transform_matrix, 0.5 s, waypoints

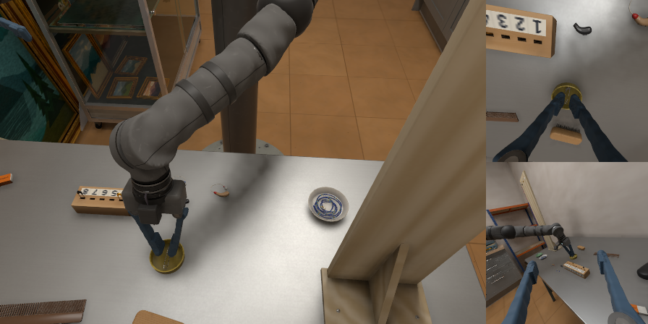R 493 -388 271, 51 86 -8, 85 -51 -14, 124. L 724 36 37, 23 4 -97, -15 99 0, 11. Camera 953 252 647, -61 -15 -78, -23 97 -1
right matrix: 0.158 0.847 0.507 0.493 -0.001 -0.513 0.858 -0.388 0.987 -0.136 -0.080 0.271; gripper: 0.124
left matrix: -0.961 -0.148 0.233 0.724 -0.143 0.989 0.037 0.036 -0.236 0.002 -0.972 0.037; gripper: 0.011

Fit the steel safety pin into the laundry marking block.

right matrix: 0.158 0.848 0.507 0.493 -0.001 -0.513 0.858 -0.388 0.987 -0.136 -0.080 0.271
left matrix: -0.961 -0.152 0.232 0.723 -0.147 0.988 0.038 0.036 -0.235 0.003 -0.972 0.010
